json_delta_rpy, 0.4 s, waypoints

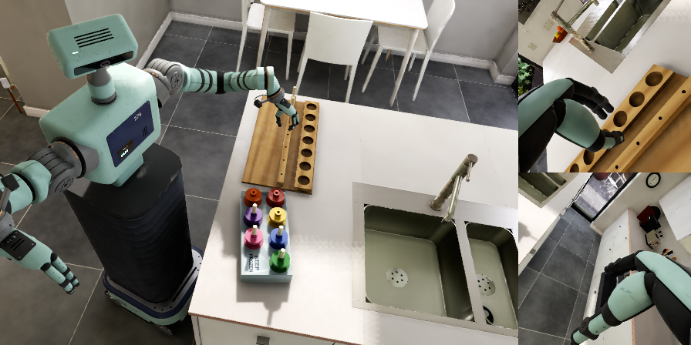R 313 -465 502, 0 0 -100, 100 0 0, 81, tips 13 -10 103, 18 89 104, 3 90 105. L 409 417 181, 1 -1 -100, -98 -18 0, 27, tips 12 -20 104, 20 -59 105, 6 -59 105. Base. Camera 728 -578 1160, -24 59 -77, 89 46 8

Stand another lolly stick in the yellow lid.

{"right": {"position": {"x": -0.4, "y": 0.5, "z": 0.6}}, "left": {"position": {"x": -33.9, "y": 153.0, "z": -15.1}, "rotation": {"roll": 0.6, "pitch": 0.4, "yaw": 9.9}, "grip": 0.34, "index": {"index_x": 0.1, "index_y": -0.3, "index_z": 0.0}, "middle": {"middle_x": 0.0, "middle_y": -0.1, "middle_z": 0.0}}, "base": {"forward": -0.1, "left": 0.0, "turn_left": 0.0}}
